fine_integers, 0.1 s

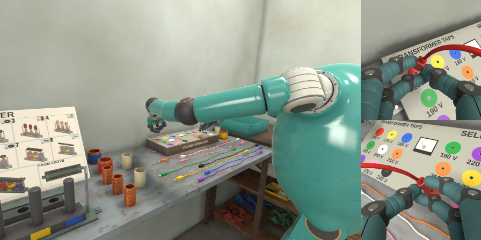R 609 -67 114, 52 51 -69, 48 -84 -26, 0, tips 0 -8 145, 12 12 146, -12 -2 143. L 721 187 113, 52 -51 -69, -52 -83 22, 0, tips 0 8 145, 12 -12 146, -12 3 143. Base. Camera -166 860 411, 71 -67 -21, -68 -73 5
60909,-6695,11445,-24965,-5285,-9204,0,0,-798,14495,1152,1236,14584,-1151,-228,14283,72113,18655,11308,24911,-5892,9408,0,0,820,14452,1151,-1210,14648,-1152,305,14261,0,0,0

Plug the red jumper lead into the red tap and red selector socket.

61054,-6854,10633,-25074,-4262,-8660,0,0,493,13897,1151,-638,13691,-1151,-665,14024,71853,18154,10397,25042,-5742,9187,0,0,-404,13836,1152,653,13759,-1151,626,14087,-2,2,0
